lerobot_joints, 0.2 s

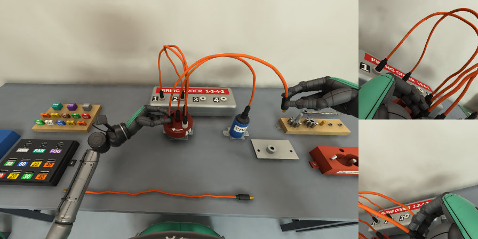R joints -3 27 37 134 82 -81 43, 390 -260 260, 16 86 -48, 98 -18 0, 8, tips 14 35 124, 25 56 125, 6 59 125, -10 43 56, -22 42 51. L joints -5 14 -3 112 88 -46 9, 447 56 121, 3 -99 -13, -99 -1 -11, 7, tips 17 -35 124, 25 -56 126, 7 -58 126, -10 -43 56, -22 -42 51. Torso joints 305. Base. Camera 108 2 498, 66 2 -75, 3 -100 0
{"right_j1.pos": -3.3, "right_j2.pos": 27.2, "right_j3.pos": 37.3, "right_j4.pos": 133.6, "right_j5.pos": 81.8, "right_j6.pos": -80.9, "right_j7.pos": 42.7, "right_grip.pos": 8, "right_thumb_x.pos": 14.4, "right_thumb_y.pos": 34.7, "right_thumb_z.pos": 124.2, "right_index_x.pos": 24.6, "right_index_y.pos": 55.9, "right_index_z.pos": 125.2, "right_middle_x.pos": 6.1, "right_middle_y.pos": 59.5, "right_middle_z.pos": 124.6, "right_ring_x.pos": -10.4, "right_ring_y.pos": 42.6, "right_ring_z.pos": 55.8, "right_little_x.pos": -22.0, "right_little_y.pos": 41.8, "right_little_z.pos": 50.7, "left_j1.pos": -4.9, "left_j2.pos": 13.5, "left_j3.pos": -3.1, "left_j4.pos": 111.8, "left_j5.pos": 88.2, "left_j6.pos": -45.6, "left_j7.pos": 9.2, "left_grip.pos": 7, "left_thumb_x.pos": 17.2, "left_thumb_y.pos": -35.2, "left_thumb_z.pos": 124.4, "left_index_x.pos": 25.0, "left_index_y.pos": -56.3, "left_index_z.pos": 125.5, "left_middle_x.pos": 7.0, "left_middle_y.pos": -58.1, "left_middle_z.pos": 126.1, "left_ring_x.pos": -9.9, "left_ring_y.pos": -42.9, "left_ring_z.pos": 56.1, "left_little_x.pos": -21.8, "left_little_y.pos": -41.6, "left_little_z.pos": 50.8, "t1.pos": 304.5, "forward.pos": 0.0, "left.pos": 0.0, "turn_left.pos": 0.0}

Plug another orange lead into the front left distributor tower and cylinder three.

{"right_j1.pos": -3.1, "right_j2.pos": 27.4, "right_j3.pos": 37.1, "right_j4.pos": 133.5, "right_j5.pos": 81.8, "right_j6.pos": -80.9, "right_j7.pos": 42.8, "right_grip.pos": 0, "right_thumb_x.pos": 17.4, "right_thumb_y.pos": 60.9, "right_thumb_z.pos": 113.4, "right_index_x.pos": 21.6, "right_index_y.pos": 44.0, "right_index_z.pos": 120.4, "right_middle_x.pos": 5.4, "right_middle_y.pos": 48.5, "right_middle_z.pos": 119.2, "right_ring_x.pos": -10.7, "right_ring_y.pos": 42.8, "right_ring_z.pos": 55.6, "right_little_x.pos": -21.6, "right_little_y.pos": 41.8, "right_little_z.pos": 50.7, "left_j1.pos": -5.2, "left_j2.pos": 12.7, "left_j3.pos": -2.8, "left_j4.pos": 109.9, "left_j5.pos": 90.3, "left_j6.pos": -46.2, "left_j7.pos": 4.3, "left_grip.pos": 0, "left_thumb_x.pos": 21.2, "left_thumb_y.pos": -77.7, "left_thumb_z.pos": 100.1, "left_index_x.pos": 18.8, "left_index_y.pos": -34.4, "left_index_z.pos": 114.8, "left_middle_x.pos": 5.0, "left_middle_y.pos": -35.1, "left_middle_z.pos": 112.8, "left_ring_x.pos": -10.0, "left_ring_y.pos": -42.7, "left_ring_z.pos": 56.0, "left_little_x.pos": -21.1, "left_little_y.pos": -40.8, "left_little_z.pos": 51.5, "t1.pos": 304.2, "forward.pos": 0.0, "left.pos": 0.0, "turn_left.pos": 0.0}
